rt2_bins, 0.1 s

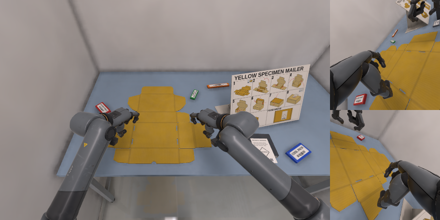R 505 -153 922, 15 8 -99, 84 51 17, 25, tips 17 18 108, 27 75 109, 6 44 75, -13 41 67. L 508 154 925, 16 -9 -98, -84 51 -18, 25, tips 17 -18 107, 26 -74 109, 6 -44 75, -13 -40 67. Base. Head 0 50. Camera 123 -1 1493, 65 0 -76, 0 -100 0

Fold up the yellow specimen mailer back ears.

0 144 130 121 128 129 137 187 128 128 128 128 128 128 128 128 128 128 128 128 144 136 121 128 129 118 189 128 128 128 128 128 128 128 128 128 128 128 128 128 128 128 128 128
